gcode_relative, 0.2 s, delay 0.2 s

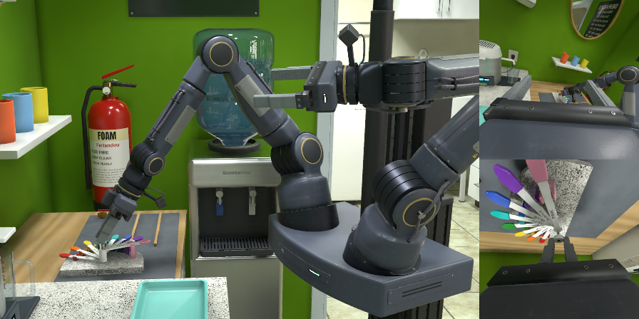R 570 -296 97, 54 -7 -84, 13 99 0, 18. L 356 160 499, 69 -72 -7, -67 -68 29, 110. Base. Camera 834 985 600, -44 -87 -24, -89 45 0

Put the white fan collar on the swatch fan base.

T1 G91 G1 X0.7 Y0.3 Z-3.8 A0.0 B0.0 C0.0 S0.0
